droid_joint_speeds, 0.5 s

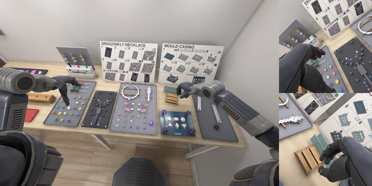R joints 63 63 -94 93 56 -48 12, 544 -220 96, 6 3 -100, 92 39 7, 11, tips 15 34 125, 24 60 125, 7 59 125, -10 40 66, -21 39 59. L joints 89 54 -62 119 58 -92 9, 404 368 230, 0 0 -100, -100 0 0, 96, tips 15 12 123, 21 -106 124, 4 -106 125, -13 -107 122, -28 -104 102. Torso joints 660. Base. Camera 107 7 663, 60 5 -80, 9 -100 0

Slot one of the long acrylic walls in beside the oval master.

[-0.71, -0.16, 0.31, -0.41, -0.93, -0.50, 1.33, 0.89, 0.000, 0.000, 0.000, 0.000, 0.000, 0.000, 0.000, 0.000, 0.000, 0.000, 0.000, 0.000, 0.000, 0.000, 0.000, 0.00, 0.00, 0.00, 0.00, 0.00, 0.00, 0.00, 0.00, 0.000, 0.000, 0.000, 0.000, 0.000, 0.000, 0.000, 0.000, 0.000, 0.000, 0.000, 0.000, 0.000, 0.000, 0.000, -0.001, 0.000, 0.000, 0.000]
